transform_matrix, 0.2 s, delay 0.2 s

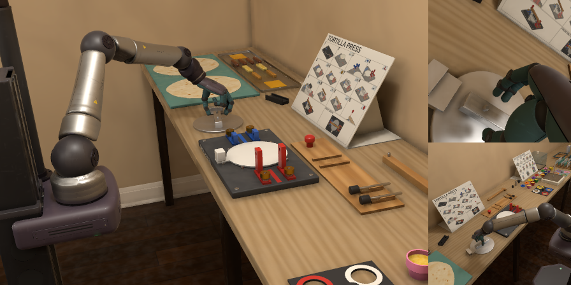R 552 437 43, -1 0 -100, 98 -21 -1, 46, tips 15 16 124, 24 78 126, 7 77 125, -10 40 66, -21 39 60. Base. Camera 122 -1322 682, 21 90 -39, 96 -25 -7
matrix: 0.210 0.978 -0.007 0.552 0.978 -0.210 -0.001 0.437 -0.002 -0.006 -1.000 0.043; gripper: 0.046; thumb: 0.015 0.016 0.124; index: 0.024 0.078 0.126; middle: 0.007 0.077 0.125; ring: -0.010 0.040 0.066; little: -0.021 0.039 0.060
base: 0.000 0.000 0.000

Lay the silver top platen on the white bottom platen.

matrix: 0.209 0.978 -0.005 0.552 0.978 -0.209 0.000 0.437 -0.001 -0.005 -1.000 0.025; thumb: 0.015 0.016 0.125; middle: 0.007 0.078 0.125; ring: -0.010 0.040 0.065
